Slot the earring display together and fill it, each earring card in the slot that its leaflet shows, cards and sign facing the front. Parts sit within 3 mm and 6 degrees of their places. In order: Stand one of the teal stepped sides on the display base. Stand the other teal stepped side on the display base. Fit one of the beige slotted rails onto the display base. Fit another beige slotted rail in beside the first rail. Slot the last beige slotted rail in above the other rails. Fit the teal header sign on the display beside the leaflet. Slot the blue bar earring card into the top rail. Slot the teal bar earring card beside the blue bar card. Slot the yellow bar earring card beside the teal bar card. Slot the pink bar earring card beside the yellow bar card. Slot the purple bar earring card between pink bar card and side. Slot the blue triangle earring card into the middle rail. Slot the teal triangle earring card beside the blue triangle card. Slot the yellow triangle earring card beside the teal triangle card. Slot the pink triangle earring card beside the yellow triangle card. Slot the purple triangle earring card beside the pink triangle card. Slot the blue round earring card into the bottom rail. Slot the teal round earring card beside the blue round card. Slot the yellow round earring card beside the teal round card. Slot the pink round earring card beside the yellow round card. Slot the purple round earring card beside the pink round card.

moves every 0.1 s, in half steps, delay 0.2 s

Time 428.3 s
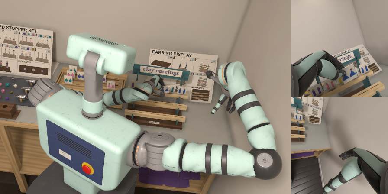C540 R593663434477596487583526550080t513490603i518589604m503590605e599640359 L552704509556572542500550413000t513465604i518456605m504455605e461714486

L568568517507502496500
L554566526504502496500e534476494
L540562531
L521548530
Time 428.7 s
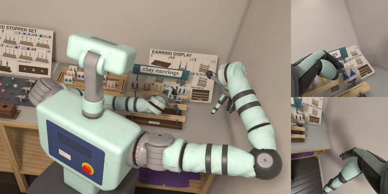C540 R593663434477596487583526550080t513490603i518589604m503590605e599640359 L567717511558568545500555417000t513465604i518456605m504455605e469710484

L508532523
L501514513
L499502504500500500500m500504498
L496498501
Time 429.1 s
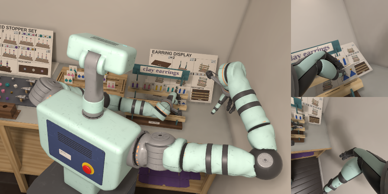C540 R593663434477596487583526550080t513490603i518589604m503590605e599640359 L572727516559567545500556417000t513465604i518456605m504455605e472708483

hold
hold
hold
hold
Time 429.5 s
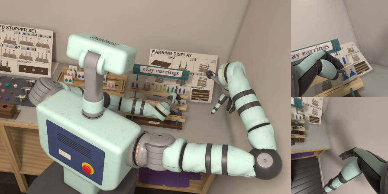C540 R593663434477596487583526550080t513490603i518589604m503590605e599640359 L572727517559567545500556417000t513466604i518456605m504456605e472708483

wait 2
L494502503
L496504504501502499500
L496504504
L496502504
L497502503
